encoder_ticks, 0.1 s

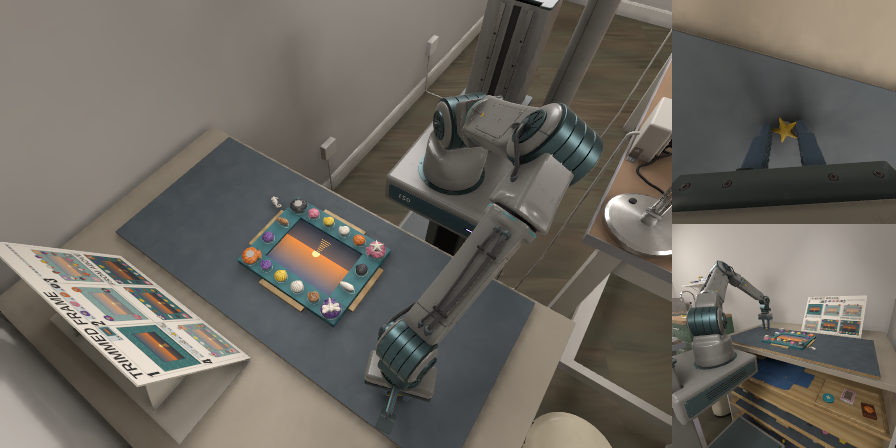R joints -46 50 -45 90 40 57 -31, 602 168 29, 0 1 -100, 33 -94 -1, 28. Torso joints 495. Base. Camera 817 228 864, -45 -37 -82, -59 81 -4
1527,2617,1539,3073,2508,2697,1696,28,495,0,0,2048

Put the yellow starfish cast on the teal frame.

1524,2607,1534,3071,2500,2707,1701,18,495,0,0,2048
